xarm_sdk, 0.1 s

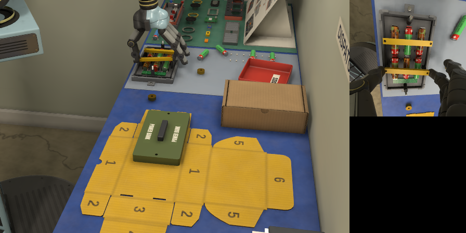R 550 -19 874, 9 -5 -99, 84 -54 11, 108, tips 0 -69 176, 30 98 175, 0 62 178, -30 98 175. Base. Camera 15 -1348 1610, 34 75 -57, 91 -41 0
arm.set_servo_cartesian([549.6, -18.9, 874.3, 173.8, -0.3, 57.2])
arm.set_gripper_position(604)
arm.move_thumb(0.0, -69.2, 176.2)
arm.move_index(30.3, 97.7, 174.9)
arm.move_middle(0.0, 62.3, 178.3)
arm.move_ring(-30.3, 98.2, 175.2)
base.move(0.0, 0.0, 0.0)

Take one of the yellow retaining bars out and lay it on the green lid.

arm.set_servo_cartesian([549.2, -18.4, 878.3, 177.4, -0.2, 57.2])
arm.set_gripper_position(522)
arm.move_thumb(0.0, -54.7, 177.2)
arm.move_index(30.3, 94.4, 175.9)
arm.move_middle(0.0, 38.9, 177.3)
arm.move_ring(-30.3, 96.6, 175.8)
base.move(0.2, 0.0, 0.0)
